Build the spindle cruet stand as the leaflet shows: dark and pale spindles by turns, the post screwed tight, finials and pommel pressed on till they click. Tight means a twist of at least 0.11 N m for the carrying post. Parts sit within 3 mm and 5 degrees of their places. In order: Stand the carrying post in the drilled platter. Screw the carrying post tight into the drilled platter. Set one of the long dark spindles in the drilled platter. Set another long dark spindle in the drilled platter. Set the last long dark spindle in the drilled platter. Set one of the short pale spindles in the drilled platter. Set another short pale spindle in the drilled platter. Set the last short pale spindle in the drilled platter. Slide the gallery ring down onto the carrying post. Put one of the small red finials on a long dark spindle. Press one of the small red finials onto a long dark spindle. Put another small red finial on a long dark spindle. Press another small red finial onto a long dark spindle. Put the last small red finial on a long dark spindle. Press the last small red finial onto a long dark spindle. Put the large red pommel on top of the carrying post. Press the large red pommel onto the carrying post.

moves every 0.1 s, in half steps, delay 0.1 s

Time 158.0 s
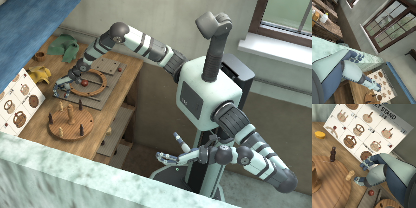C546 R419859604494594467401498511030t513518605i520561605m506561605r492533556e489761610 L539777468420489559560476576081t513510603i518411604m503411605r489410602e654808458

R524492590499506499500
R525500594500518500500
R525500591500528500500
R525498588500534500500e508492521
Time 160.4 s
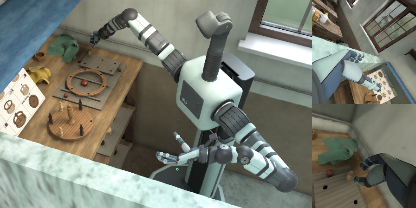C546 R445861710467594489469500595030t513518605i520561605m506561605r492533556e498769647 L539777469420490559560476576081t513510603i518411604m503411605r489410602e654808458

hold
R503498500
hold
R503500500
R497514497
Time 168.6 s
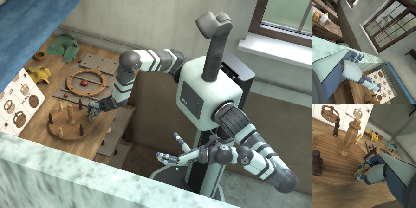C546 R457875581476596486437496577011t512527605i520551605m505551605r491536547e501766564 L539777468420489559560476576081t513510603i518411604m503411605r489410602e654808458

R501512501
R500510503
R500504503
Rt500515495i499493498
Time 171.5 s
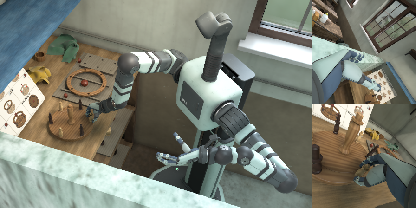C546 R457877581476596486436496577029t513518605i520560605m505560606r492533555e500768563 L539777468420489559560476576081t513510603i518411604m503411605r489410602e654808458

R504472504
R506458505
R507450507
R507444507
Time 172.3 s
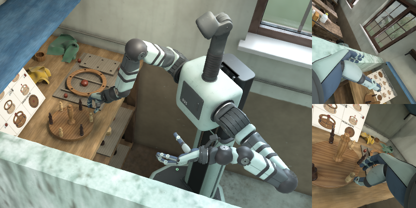C546 R459860587477596486438496578033t513516605i520562605m506563606r492533555e506751573 L539777468420489559560476576081t513510603i518411604m503411605r489410602e654808458

R496500596501512493500
R496508602501512493500
R499516602501512493500
R499520596501512493500
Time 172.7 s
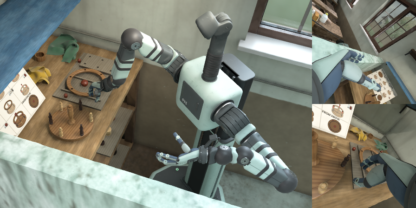C546 R458861607481597489444498583037t513515605i520564605m506564606r492533555e499750587 L539777468420490559560476576081t513510603i518411604m503411605r489410602e654808458

R497522592501512493500
R498524579503510494500
R497522565501508496500
R499518551
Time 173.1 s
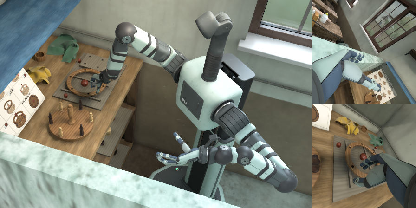C546 R458866625485598491451500587037t513515605i520564605m506564606r492533555e493754598 L539777468420490559560476576081t513510603i518411604m503411605r489410602e654808458

R500514538
R502508521
hold
R500498500
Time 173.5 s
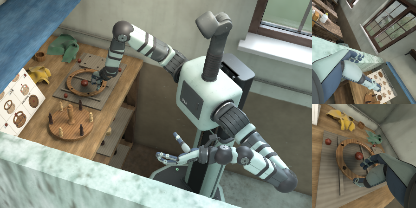C546 R457869631485598491452500588037t513515605i520564605m506564606r492533555e492755602 L539777468420490559560476576081t513510603i518411604m503411605r489410602e654808458

hold
hold
hold
R497514500
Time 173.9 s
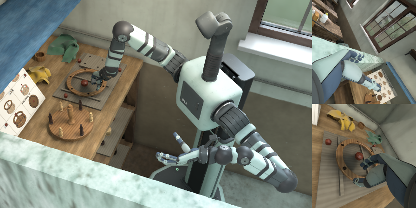C546 R457868631485598492452500588037t513515605i520564605m506564606r492533555e492755602 L539777468420490559560476576081t513510603i518411604m503411605r489410602e654808458

R494530497
R491538498
R491536498
R493532499
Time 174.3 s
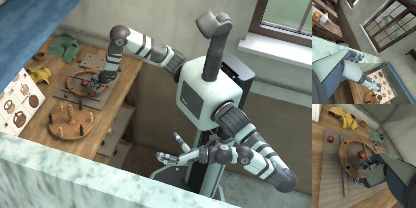C546 R455876630485598492452500588037t513515605i520564605m506564606r492533555e488762600 L539777468420490559560476576081t513510603i518411604m503411605r489410602e654808458

R496528499
R496522499
R497516500
hold
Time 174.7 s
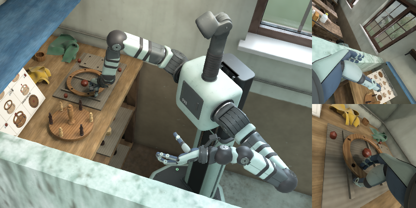C546 R454881630485598492452500588037t513514605i520564605m506564606r492533555e485767600 L539777468420490559560476576081t513510603i518411604m503411605r489410602e654808458

hold
Rt500505500i500496500m500496500
Rt500507500i500495500m500494500
Ri500495500m500494500
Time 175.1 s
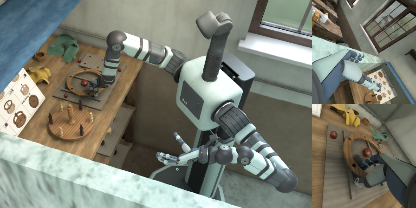C546 R454881630485598491452500588031t513517605i520561605m506561606r492533555e485767600 L539777468420489559560476576081t513510603i518411604m503411605r489410602e654808458

Rt500506500i500495500m500494500
Rt500506500i500495500m500494500
Rt500505500i500495500m500494500
R501500501i500494500m500499500
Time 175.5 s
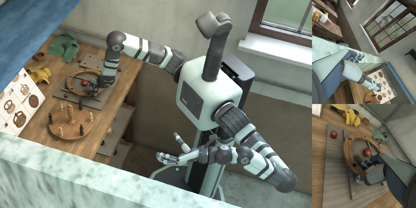C546 R454881630485598491452500588020t513522605i520554606m506555606r492533555e485767600 L539777468420490559560476576081t513510603i518411604m503411605r489410602e654808458

Rt500503499i500499500m499498499
Rt501510497i499497498m499494497r500501499
Rt501517495i499493497m499491496r500500498
Rt502520493i498491497m500489496r500500497
hold
R501494501r500500498
R501488501501502501500r500500498
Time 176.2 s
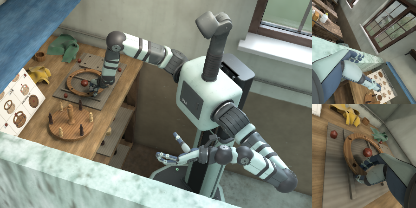C546 R454881630485598491452500588017t513524604i519554605m506554606r492534552e485767600 L539777468420490559560476576081t513510603i518411604m503411605r489410602e654808458

R501480501r500500498
R501476501503500500500
R501472501504500501500t501518494i499490497m499489495r500500498
R501466501
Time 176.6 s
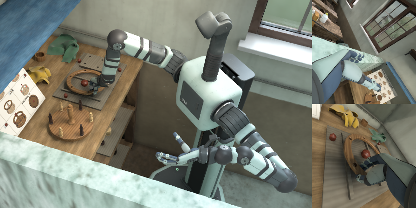C546 R454877630484599493452499588017t513525604i519555605m506555606r492534550e487764599 L539777468420490559560476576081t513510603i518411604m503411605r489410602e654808458

R501462501503500503500
R501462501504500504500m499488495r500501498
R501470501506500503500
R501484501
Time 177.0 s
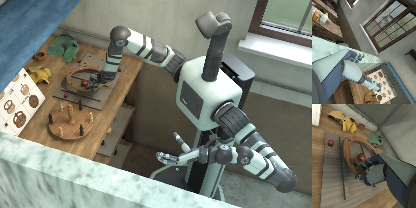C546 R454870630482598496453495588017t513525604i520555605m506555606r492534548e490758597 L539777468420490559560476576081t513510603i518411604m503411605r489410602e654808458

hold
Rr500501500
hold
R501494493500496500500
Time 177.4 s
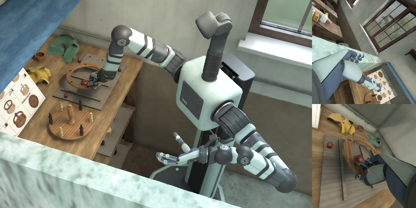C546 R454869630483598497453495588017t513525604i520555605m506555606r492535547e491758597 L539777468420490559560476576081t513510603i518411604m503411605r489410602e654808458

R502486477500490500500
R504478466501482501500
R504474463501472501500
R504470463501466501500
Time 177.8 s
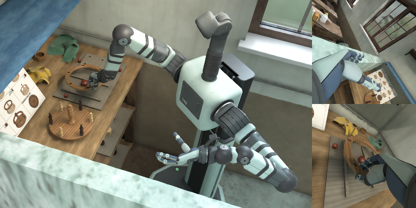C546 R454866625483598495444494583017t513525604i520555605m506555606r492536547e494754595 L539777468420490559560476576081t513510603i518411604m503411605r489410602e654808458

R503466467500464503500t500517495r500501499
R501464469500464503500
R502464472501464501500
R500462473501462501500
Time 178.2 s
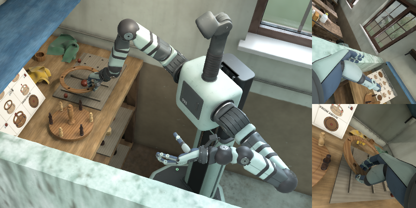C546 R455859617483598491424493565017t513525604i519555605m506555606r492536547e500746598 L539777468420490559560476576081t513510603i518411604m503411605r489410602e654808458

R503462473501462501500
R502460474501464501500
R503460476500464500500
R502460474500464500500
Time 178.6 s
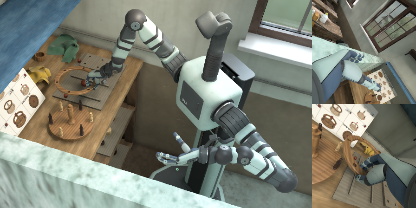C546 R455850611486598488410492542017t512525604i519554605m506555606r492536546e508738608 L539777468420490559560476576081t513510603i518411604m503411605r489410602e654808458

R503462473501462501500
R503464470500462503500e534480525
R501466469500464503500e529484504
R501474466501464501500e518490492
